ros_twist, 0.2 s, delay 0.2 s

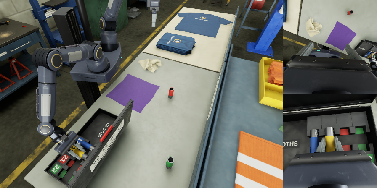R 123 -740 39, 60 -21 -78, -33 -94 0, 29. L 442 -61 473, 0 0 -100, 0 -100 0, 110. Base. Camera 487 -1035 855, -9 68 -73, 99 12 -1

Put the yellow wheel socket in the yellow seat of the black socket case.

right_twist: {linear: {x: 0.003, y: -0.004, z: -0.005}, angular: {x: 0.02, y: 0.01, z: 0.00}}
right_gripper: {position: 0.044}
left_twist: {linear: {x: 0.000, y: 0.002, z: 0.000}, angular: {x: 0.00, y: 0.00, z: 0.00}}
left_gripper: {position: 0.110}
cmd_vel: {linear: {x: 0.000, y: 0.000}, angular: {z: 0.00}}
